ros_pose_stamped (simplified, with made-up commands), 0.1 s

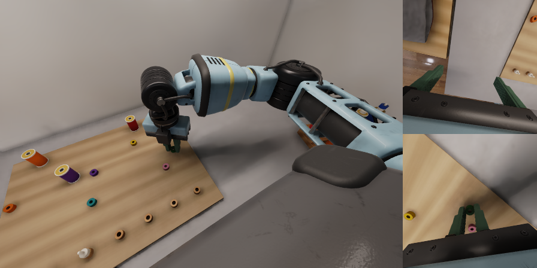R 484 -96 34, 0 0 -100, -63 -78 0, 19. L 352 507 181, 0 0 -100, 0 -100 0, 110. Base. Head -30 50. Camera 207 -38 421, 56 -32 -77, -50 -87 0
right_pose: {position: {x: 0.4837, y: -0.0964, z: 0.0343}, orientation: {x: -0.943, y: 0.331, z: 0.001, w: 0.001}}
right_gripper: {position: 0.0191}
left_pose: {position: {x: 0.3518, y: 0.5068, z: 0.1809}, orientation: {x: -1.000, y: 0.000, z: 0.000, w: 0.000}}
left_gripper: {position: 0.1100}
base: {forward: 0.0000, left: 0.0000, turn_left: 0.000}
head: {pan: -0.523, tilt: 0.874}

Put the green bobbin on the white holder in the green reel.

right_pose: {position: {x: 0.4754, y: -0.1170, z: 0.0524}, orientation: {x: -0.943, y: 0.332, z: 0.001, w: 0.001}}
right_gripper: {position: 0.0000}
left_pose: {position: {x: 0.3516, y: 0.5069, z: 0.1810}, orientation: {x: -1.000, y: 0.000, z: 0.000, w: 0.000}}
base: {forward: -0.0001, left: 0.0000, turn_left: 0.000}
head: {pan: -0.522, tilt: 0.874}
